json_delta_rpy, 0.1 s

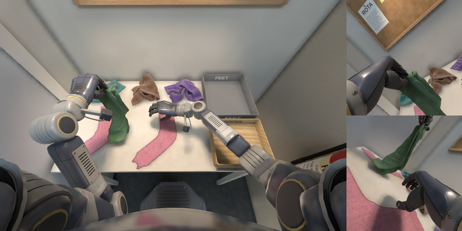R 494 89 865, 12 56 -82, 17 80 57, 50, tips 15 14 125, 21 79 126, 4 79 125, -13 80 122, -27 82 110. L 462 258 1116, 59 1 -81, -81 0 -59, 1, tips 14 -36 125, 20 -52 126, 3 -52 127, -13 -47 122, -28 -49 109. Base. Head 0 58. Camera 102 0 1508, 53 0 -85, 0 -100 0

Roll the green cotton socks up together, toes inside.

{"right": {"grip": 0.52}, "left": {"position": {"x": 0.5, "y": -1.5, "z": 16.6}, "rotation": {"roll": 0.0, "pitch": -2.7, "yaw": 0.0}, "grip": 0.00}}
